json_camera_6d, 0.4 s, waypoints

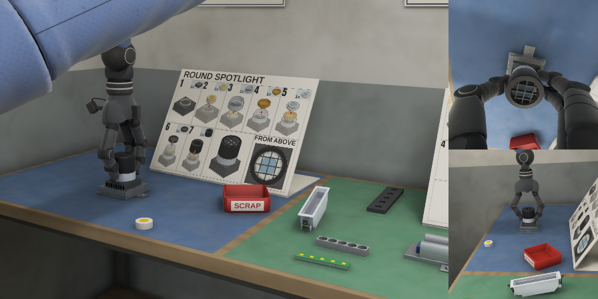R -239 45 1286, -1 97 23, 37 -21 90, 48, tips 0 -35 176, 15 35 178, -15 35 178. Base. Camera 402, 1 -97 -23
{"arm": {"position": [-0.239, 0.045, 1.286], "rotation": [-0.928, -0.098, 0.358, 0.371, -0.212, 0.904], "gripper": 0.048, "thumb": [0.000, -0.035, 0.176], "index": [0.015, 0.035, 0.178], "middle": [-0.015, 0.035, 0.178]}, "base": [0.000, 0.000, 0.000]}

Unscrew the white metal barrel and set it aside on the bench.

{"arm": {"position": [-0.237, 0.045, 1.286], "rotation": [-1.000, -0.011, -0.023, -0.020, -0.235, 0.972], "gripper": 0.033, "thumb": [0.000, -0.009, 0.168], "index": [0.015, 0.014, 0.172], "middle": [-0.015, 0.013, 0.172]}, "base": [-0.001, 0.000, 0.000]}
